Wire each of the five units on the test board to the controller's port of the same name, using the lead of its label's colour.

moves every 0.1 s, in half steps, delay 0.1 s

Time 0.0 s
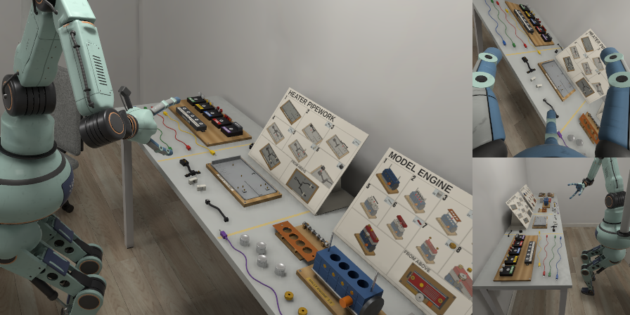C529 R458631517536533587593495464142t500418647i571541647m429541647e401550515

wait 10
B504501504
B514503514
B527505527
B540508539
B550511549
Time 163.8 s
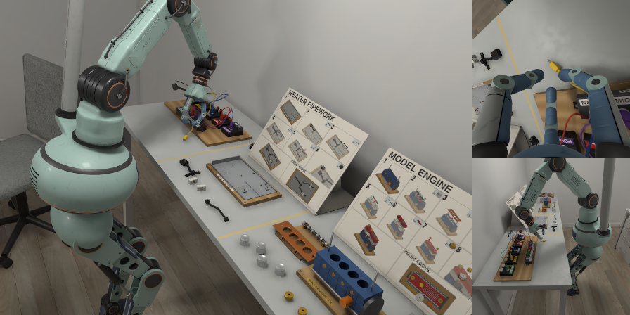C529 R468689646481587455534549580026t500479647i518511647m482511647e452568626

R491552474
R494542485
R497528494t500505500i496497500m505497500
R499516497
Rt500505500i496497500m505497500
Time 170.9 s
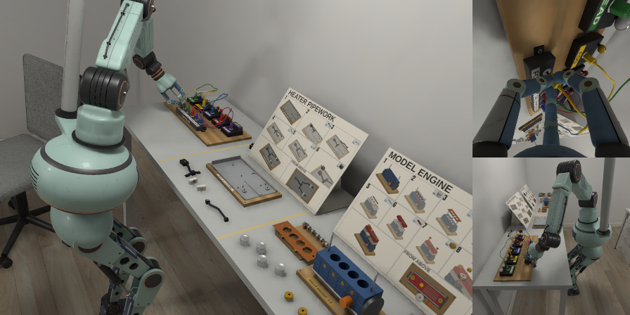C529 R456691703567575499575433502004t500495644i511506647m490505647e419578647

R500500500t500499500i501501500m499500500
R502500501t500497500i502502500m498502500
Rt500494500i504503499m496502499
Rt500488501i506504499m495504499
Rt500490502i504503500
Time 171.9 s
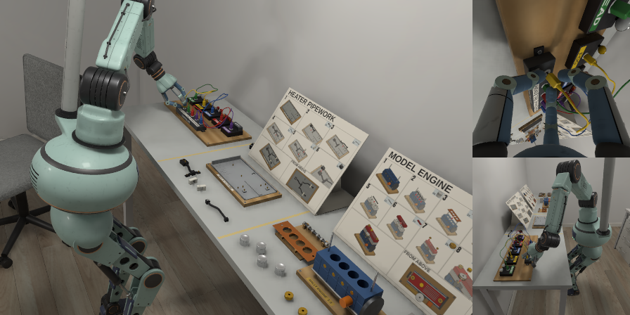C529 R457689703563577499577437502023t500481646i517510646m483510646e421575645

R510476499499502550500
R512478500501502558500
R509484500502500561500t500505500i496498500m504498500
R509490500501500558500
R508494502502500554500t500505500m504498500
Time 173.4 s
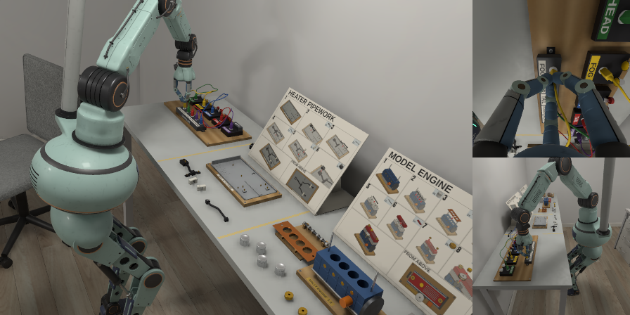C529 R458685703501600500600499501001t500495648i508505648m491505648e439570636

R500522500499500502500t500510494i487493492m514492493
R500526500i486494492m514494494
R498530499t500510494i484493491m514494493
R500526500t500511494i483493490m515493492
R499526502t500512493i482493489m516493491
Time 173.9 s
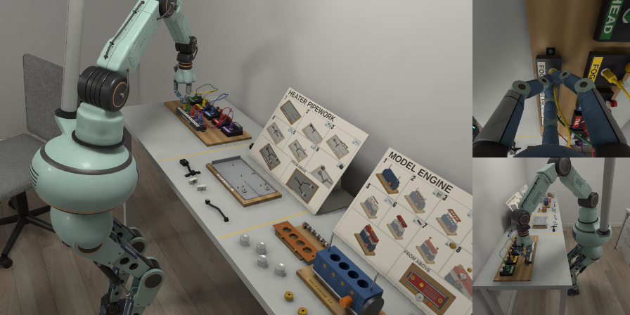C529 R458687703501600501600499501000t500497647i509503648m493501646e439572637

Ri481492488m517493490
Rt500513492i480491487m518492489
Rt500514492i479491487m520491489
R497522501t500515491i478490486m521491488
R497514501t500516490i477490485m522490487
R497504501
R500502500t500509494i483493489m516494491
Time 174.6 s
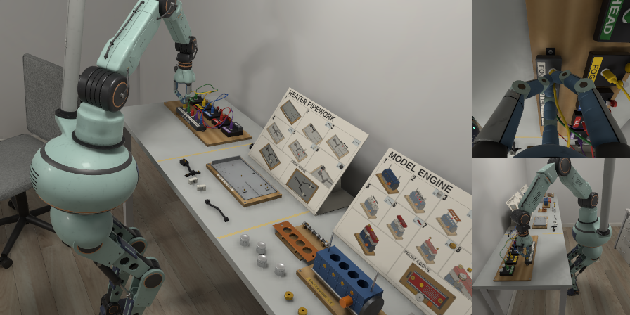C529 R458687703501600500600499501000t500497647i509503648m493501646e439571637

R500502500t500497498i495500495m503501497
Rt500489500i504504499m495506500
Rt500488500i505505499m493507500
Rt500491501i505505500m494507501
Rm495506501
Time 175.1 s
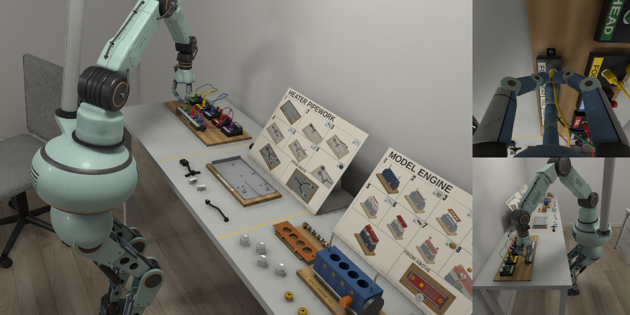C529 R458687703500600500600500501013t500485646i513507646m487507646e439571637

Ri501501501m498502501
R500498500t500495500i505503500m495502500
R500486500i504502500m496501500
R500472500m497501500
R500454500
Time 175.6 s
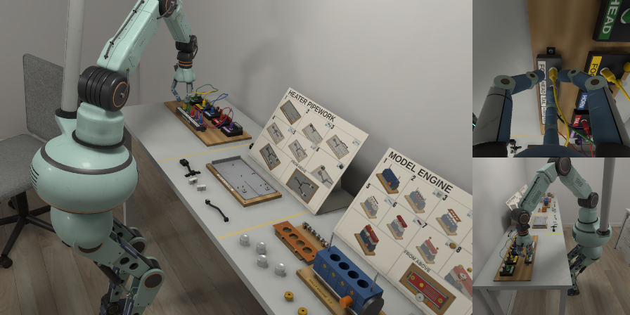C529 R458684703500600500600500501025t500480646i518510646m482510647e439570635

R498444499
R500462500
R500488500
hold
hold
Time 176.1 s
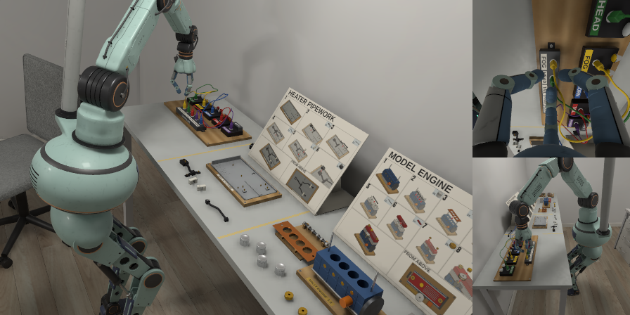C529 R458676703500600500600500501026t500479646i518510646m482510647e438566633

R498460499508500498500
R496422495518500492500
R485416487533500486500
R472428480546500484500t500493500i506503500m495503500
R450434467546500484500t500491500i508505500m492505500
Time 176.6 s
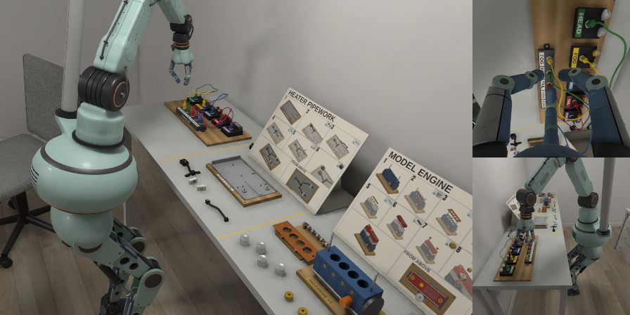C529 R455659702509597524600491500028t500478646i519511646m481511647e432551616

R432440457536500486500m493504500
R431450459518500492500
R442462465
R469480482
R491494495
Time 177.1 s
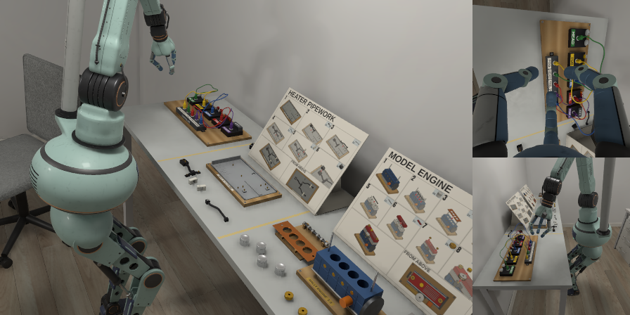C529 R440646693515590540599484498044t500470646i526515646m474515647e423540596

hold
hold
hold
R500500500
hold
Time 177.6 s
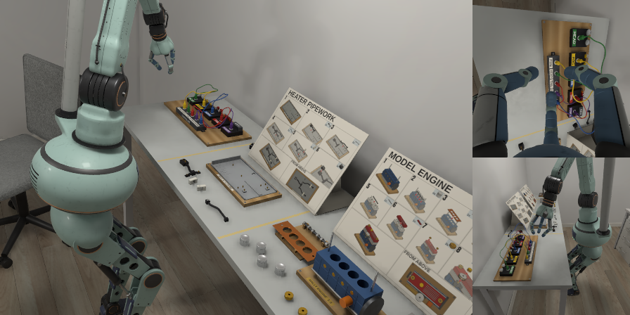C529 R440646693515591539599485498044t500470646i526515646m474515647e423540596

hold
hold
hold
hold
hold
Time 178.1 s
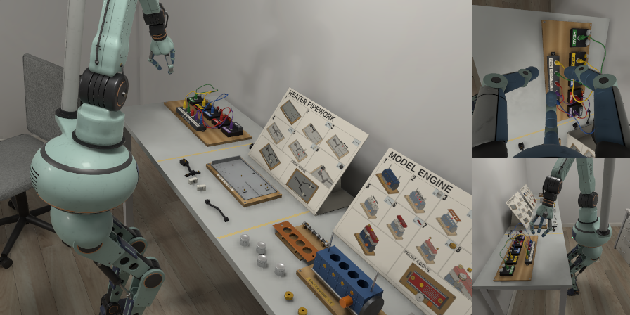C529 R440646693515591539599485498044t500470646i526515646m474515647e423540596

done
